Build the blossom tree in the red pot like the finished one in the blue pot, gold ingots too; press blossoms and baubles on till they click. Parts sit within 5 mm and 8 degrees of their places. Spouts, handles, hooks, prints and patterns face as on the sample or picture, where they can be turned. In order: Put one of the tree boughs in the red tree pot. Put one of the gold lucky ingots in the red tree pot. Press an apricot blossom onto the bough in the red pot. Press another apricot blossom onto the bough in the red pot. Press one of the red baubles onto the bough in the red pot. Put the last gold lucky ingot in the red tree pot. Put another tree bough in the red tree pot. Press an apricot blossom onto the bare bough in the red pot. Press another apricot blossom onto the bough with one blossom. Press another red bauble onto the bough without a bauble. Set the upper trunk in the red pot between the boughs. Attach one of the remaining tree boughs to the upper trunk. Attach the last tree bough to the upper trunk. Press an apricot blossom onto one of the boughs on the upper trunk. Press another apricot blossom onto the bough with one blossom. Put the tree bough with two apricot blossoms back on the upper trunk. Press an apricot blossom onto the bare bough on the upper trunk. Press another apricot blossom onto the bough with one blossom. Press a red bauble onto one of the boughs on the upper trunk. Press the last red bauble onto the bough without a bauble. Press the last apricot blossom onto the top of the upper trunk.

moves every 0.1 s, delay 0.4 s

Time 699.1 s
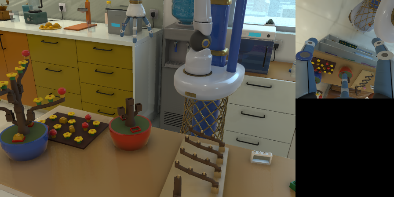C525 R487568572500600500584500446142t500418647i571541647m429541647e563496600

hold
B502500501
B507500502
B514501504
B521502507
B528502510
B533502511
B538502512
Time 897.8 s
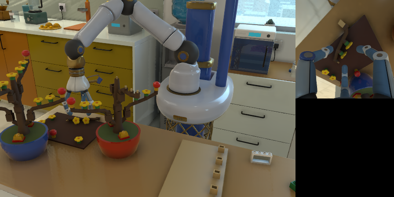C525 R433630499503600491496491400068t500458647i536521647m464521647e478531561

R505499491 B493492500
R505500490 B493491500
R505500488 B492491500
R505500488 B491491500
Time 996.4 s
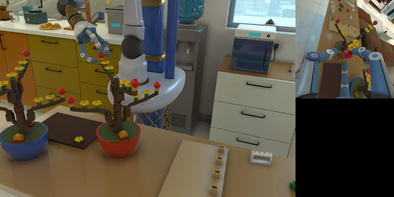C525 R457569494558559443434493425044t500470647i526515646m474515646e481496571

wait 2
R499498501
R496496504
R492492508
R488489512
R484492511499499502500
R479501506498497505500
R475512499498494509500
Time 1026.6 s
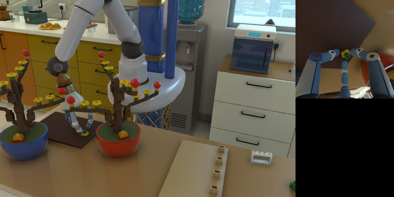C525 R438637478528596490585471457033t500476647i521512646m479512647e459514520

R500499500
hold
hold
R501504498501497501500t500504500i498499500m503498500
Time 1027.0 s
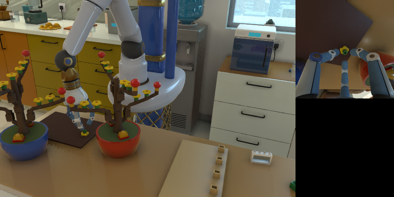C525 R439633477516598492588482457033t500476647i521512646m479512647e466511522

R502508497501494502500t500503499i497499499m504498499
R502509497t500510496i488493495m513492494
R502508499t500501500i498499500m501499500
R501506500t500505498i494497498m506496497
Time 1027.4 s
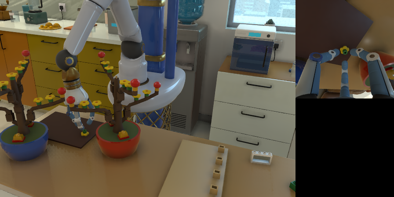C525 R439633477515599493589483457033t500476647i521512646m479512647e467511522

R501505500t500497502i504502503m495503503
R501504500
R501503500
R500502500t500498501
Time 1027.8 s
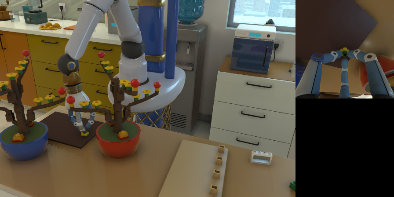C525 R440637476514599494591485461018t500482645i515509644m486508644e467512519

hold
hold
hold
hold
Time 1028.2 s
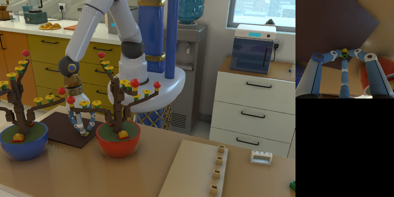C525 R440639476514599494591485461024t500480646i518510647m483510646e466513518

hold
R500499500t500505500i496498500m504498500
hold
Rt500505500i495497500m504497500
Rt500503499i496498499m503498499
Rt500509496i489494494m511494494
Rt500511495i486492492m515492492
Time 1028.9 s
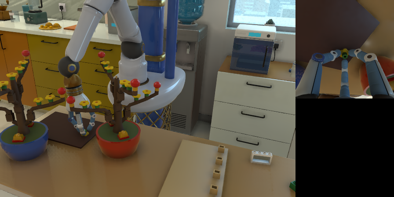C525 R440638476514599494591485461022t500482647i517510647m484510647e466513518

Rm513493493
hold
Ri489495494
Ri490496495m511495495
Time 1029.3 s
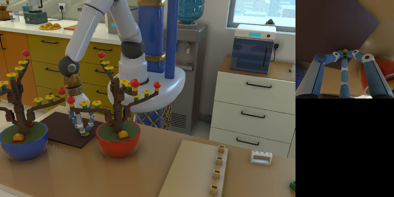C525 R440638476514599494591485461011t500487646i512507646m487507646e466513518

Rt500508496
Rm510496495
R500499500t500507496i491496496
R500495500i492496496m510496495
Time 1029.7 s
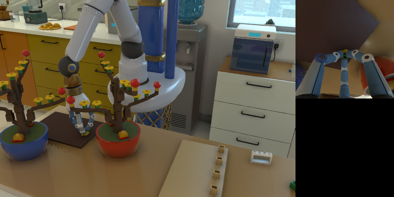C525 R440638476514599494591485461010t500487646i512506645m488506645e466513518

R500491501t500506497
R498493503500504499500i491495495
R495496505500509498500
R493498507501513497500
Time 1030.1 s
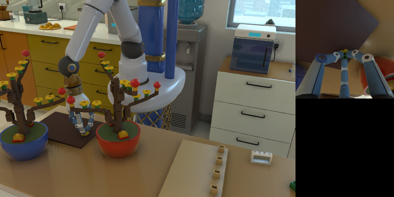C525 R440638476514599494591485461010t500488645i512506645m488506646e466513518

R492498509501516496500
R492498509501518495500
R492498509501519495500
R492498509501518495500e496500501
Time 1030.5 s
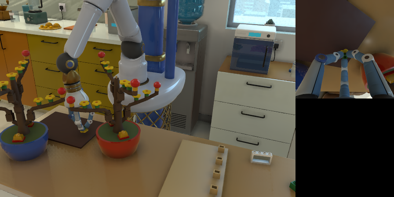C525 R438635478515599493587483453010t500488645i512506646m488506646e466512520

R493498508501518494500e496501501
R493498508501518494500e495501502
R494498509502517494500
R495498508502517494500
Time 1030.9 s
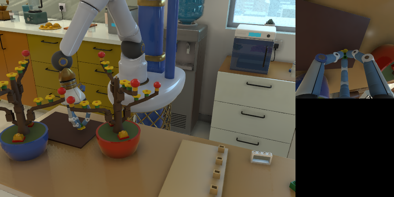C525 R435635482520597490569479431010t500488645i512506646m488506646e464511522

R495499508502518494500i490496495m511496495
R494499508502518494500
R495499508503517493500
R495499508503517493500
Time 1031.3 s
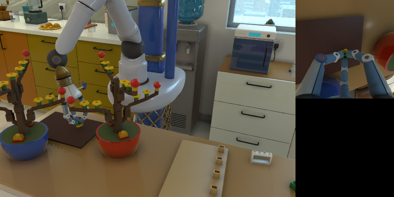C525 R433634485525596486547475415010t500488645i512506646m488506646e462512522

R495499507503517493500
R495500507503517493500
R496500507503517493500
R496499507503517493500
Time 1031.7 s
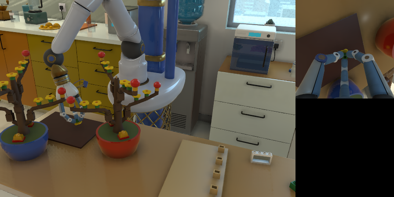C525 R430633488530594482520476405010t500488645i512507646m488506646e459512523

R496499506504517492500
R495500506504516492500
R495500506504516492500
R495499506504516492500e494505496
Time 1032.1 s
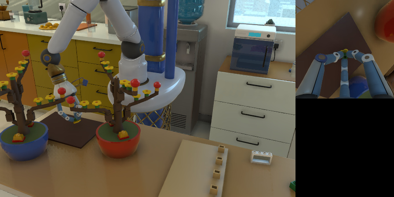C525 R429633491535591478492480402010t500488645i512507646m488506646e456513523

R495499505504516491500
R495500504504516491500
R495501505505516491500
R495500505505516491500
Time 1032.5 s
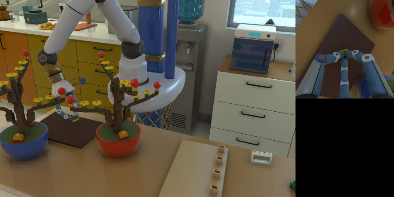C525 R427633494539588475466488407010t500488645i512507646m488506646e453514523

R495500504505516491500
R495501504505515491500
R495501504506515491500
R495501503506515490500i491496496m511497495
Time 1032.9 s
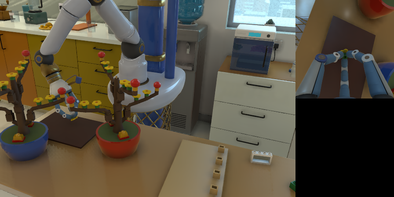C525 R425633496544585471443501418010t500488645i512507646m488506646e450517522

R495500503506515490500
R494501503506515490500
R494501503506514490500
R495501502506514490500
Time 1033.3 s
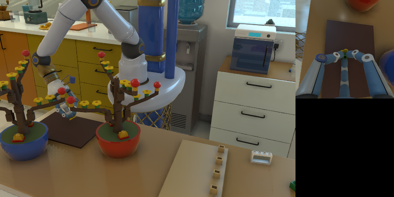C525 R422633497548581467427516434010t500488645i512507646m488506646e446520521

R495501502506514489500e492511495
R494501503507514489500t500504498i490497495m510497495
R494502502507514489500
R494502502507513489500
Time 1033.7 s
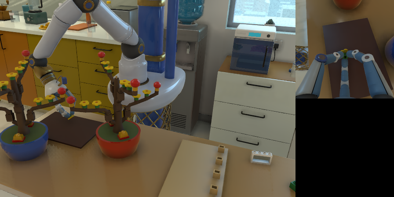C525 R420633498552577464418534453010t500488645i512507646m488507646e442523520

R495501502507513489500
R495501502507513489500
R494501502507513489500
R494502503508513488500
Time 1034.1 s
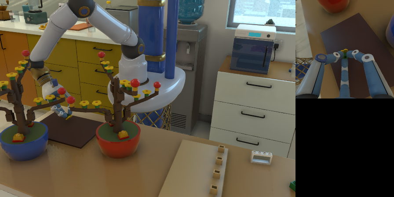C525 R418634499557572460418551476010t500488645i512507646m488507646e438528518

R494502503508512488500
R494502503508512488500
R494502503508512488500
R495501503508511488500
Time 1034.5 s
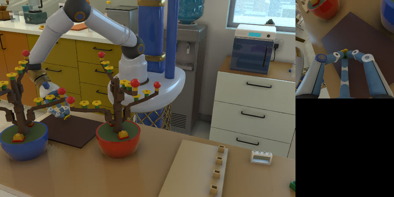C525 R415634500560567457425566498010t500488645i512507646m488507646e434532518

R496501503507510489500
R496501503506508491500
R497502502505506493500
R498503501503504496500
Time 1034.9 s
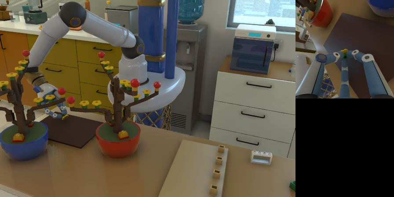C525 R413635501563562454437576517010t500488645i512507646m488507646e429537518

R499504500501502498500
R500503500
hold
hold
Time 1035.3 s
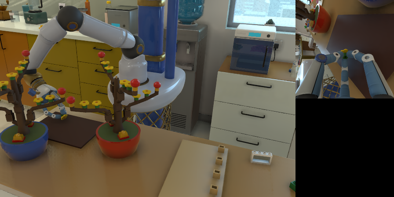C525 R412636502566558452452582533010t500488645i512507646m488507646e426541519

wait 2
R500501500
R500503500
R500504500
R500503500
R500502500
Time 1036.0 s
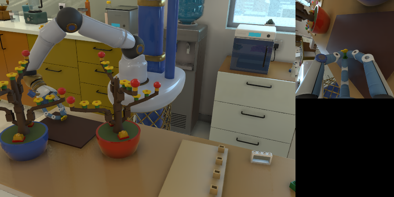C525 R411636502566557451454582534010t500488645i512507646m488507646e426542519

R500500500
hold
hold
hold
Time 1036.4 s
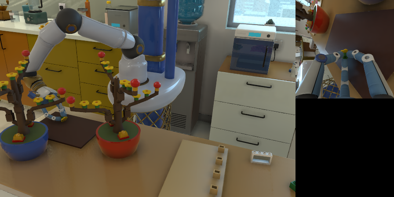C525 R411638502566557451454582534010t500488645i512507646m488507646e425543519

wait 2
Rt500506498i489496495m512496494
R499501501501500500500
R498502501501500501500i489495494
R498502501501500502500i490496494m511497494
Rt500505497i491497495m510498495
Ri493498496m509499496
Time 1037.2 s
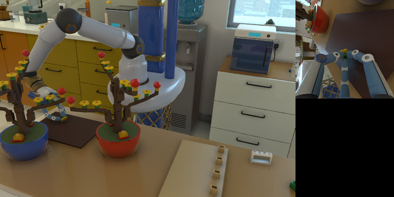C525 R411638502566557451454582534010t500488645i512507646m488507646e425543519

Rt500504498i493498497
Rt500506498i491497496m510498496
Ri492497496m509498496
R498502501501500501500t500502499i497499499m503499499
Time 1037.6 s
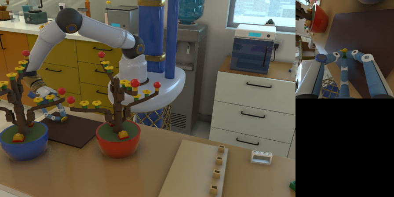C525 R411638502565559452452581534010t500487646i511506645m488506645e425543519

R497502502502500502500t500499500i501500500m500501500
R497502503503500503500i501501500m500501500
R496502503503500504500
R496501503503500504500t500502499
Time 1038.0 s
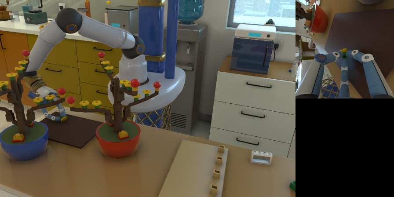C525 R411638502565559452452581534010t500486646i512506645m488506646e425543519

R496501504503500504500
R496501504503500504500t500504498
R496501503503500504500
R497501502503500503500t500503499
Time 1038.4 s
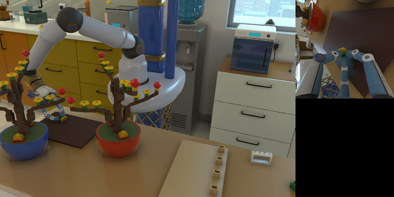C525 R409638503563562454449578537014t500483647i512506646m488506646e426542518

R497500502502500502500
hold
hold
hold
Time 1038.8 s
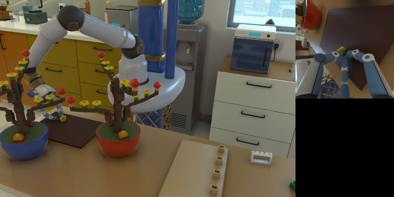C525 R407639505559568456445574540012t500485646i513507646m488506646e428540518

R499499501
R497499503
R495497504t500499500m499501500
R495496504t500497501i501501501
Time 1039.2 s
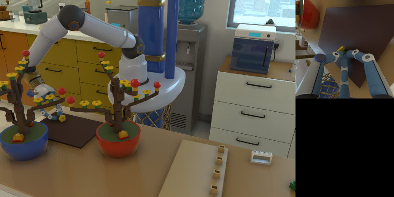C525 R407639505558569457444572541011t500487645i513507646m488506646e428540518

R496497503m498502501
hold
Rt500499501
Ri501501500
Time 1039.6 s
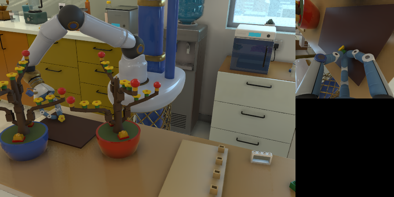C525 R405638506558569458444572541011t500487645i513507646m488506646e427540518

R500499500t500497500i503502500m497502500
R499495501t500491500i508505500m493505500
R498492502501500501500t500486500i512507500m488507500
R499492501503501504500t500488500
R501494499506501506500i507504500
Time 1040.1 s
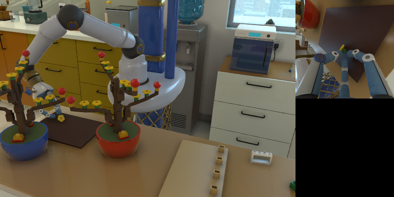C525 R404638507558569458444572541016t500484647i514508646m486508647e427540519

R503495499509502509500
R503495499511502512500
R503495499512502513500e533482486
R503496498512503513500
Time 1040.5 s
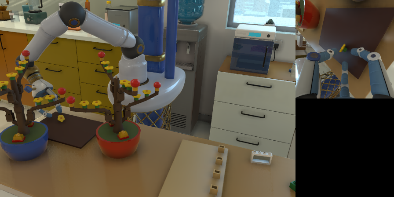C525 R404635507555573459442569543041t500470647i525514646m475514647e429537519

R503497498512503513500
R503497499512502513500
R503497499512502513500
R503497498512503513500
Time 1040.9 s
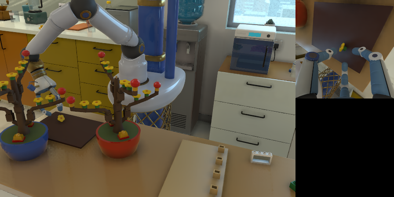C525 R404633507540587471433549555045t500469647i527515646m474515647e441529515

R503497498511503513500
R503497499510502512500
R503498499508502509500e528502490
R502499499506501507500
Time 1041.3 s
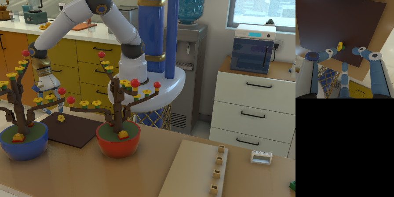C525 R405632507520597485428525564045t500469647i527515646m474515647e455523511

R501499499505501505500
R501499500503501503500
R500500500501500502500
R500500500
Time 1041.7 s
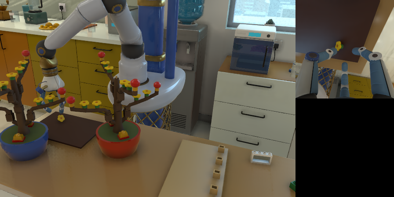C525 R406631507504600497428505569045t500469647i527515646m474515647e469522507

hold
hold
hold
R501502495500495500500
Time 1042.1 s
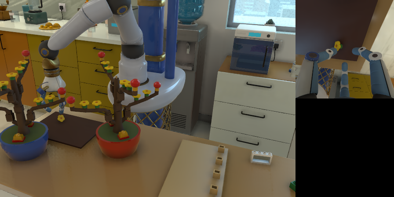C525 R406631507499600501428499569045t500469647i527515646m474515647e474523506

R501505491500490500500
R501508493500492500500
R500509497
R498506501
R497503503
R495501504
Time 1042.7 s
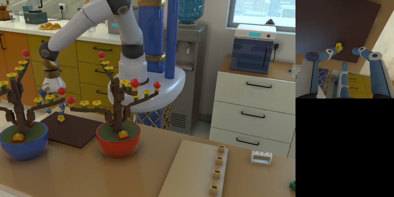C525 R406632505500600501423499564045t500469647i527515646m474515647e473523505

R495500504
R495499504
R495499505
R494500505
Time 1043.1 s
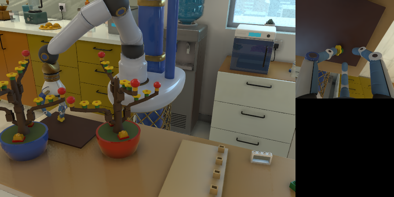C525 R406635505500600501421499562045t500469647i527515646m474515647e472524505

R494500504
R495500504
R496499504
R497496503
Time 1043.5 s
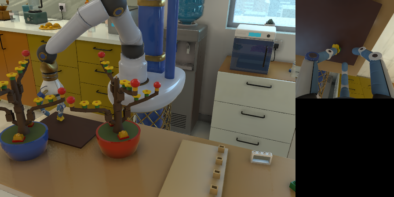C525 R403635506500600501421499562045t500469647i527515646m474515647e470524505

R499493501
R503492498
R507492494
R511494491
